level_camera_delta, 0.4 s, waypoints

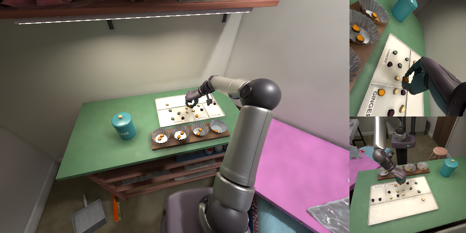R 106 602 642, 2 98 21, -100 0 8, 7, tips 15 30 124, 16 61 126, 7 44 68, -10 41 60, -21 40 55. Base. Camera 692, 0 74 67, 100 0 0

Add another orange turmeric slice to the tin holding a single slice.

R649493386499526500493t502507499i501495499m500500500r500501499l501500500 B500500500
